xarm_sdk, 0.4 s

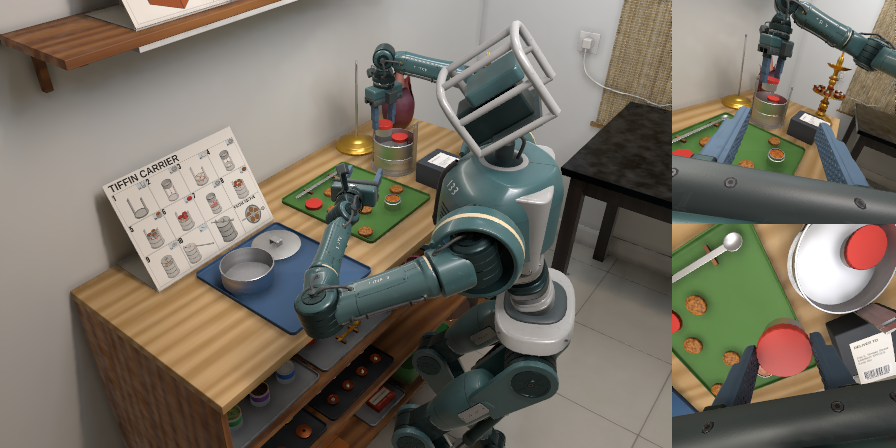R 412 -507 211, -1 0 -100, -58 -82 0, 53. L 369 -137 249, 2 -100 1, -100 -2 1, 68. Base. Camera -2 1194 1050, 26 -78 -57, -95 -30 -3
right.set_servo_cartesian([411.7, -506.8, 211.2, 179.9, 0.5, -35.2])
right.set_gripper_position(408)
left.set_servo_cartesian([368.9, -137.4, 248.7, 42.4, -89.2, 49.0])
left.set_gripper_position(523)
base.move(0.0, 0.0, 0.0)

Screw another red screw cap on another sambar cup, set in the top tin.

right.set_servo_cartesian([427.3, -583.3, 181.7, 179.9, 0.3, -4.7])
right.set_gripper_position(333)
left.set_servo_cartesian([368.9, -137.3, 248.8, 37.1, -89.3, 54.3])
